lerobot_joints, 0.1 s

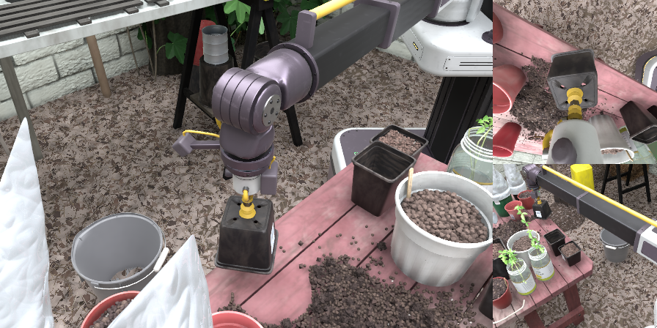R joints -55 95 268 268 0 -95 60, 625 832 853, 0 0 -100, -8 -100 0, 0. Torso joints 457. Camera 618 1261 1314, 1 -76 -65, -100 -1 -1
{"j1.pos": -55.4, "j2.pos": 95.0, "j3.pos": 267.6, "j4.pos": 267.7, "j5.pos": 0.0, "j6.pos": -95.0, "j7.pos": 59.8, "grip.pos": 0, "t1.pos": 456.8}

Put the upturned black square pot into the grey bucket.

{"j1.pos": -52.1, "j2.pos": 95.1, "j3.pos": 262.6, "j4.pos": 262.6, "j5.pos": 0.0, "j6.pos": -95.0, "j7.pos": 61.0, "grip.pos": 0, "t1.pos": 456.8}
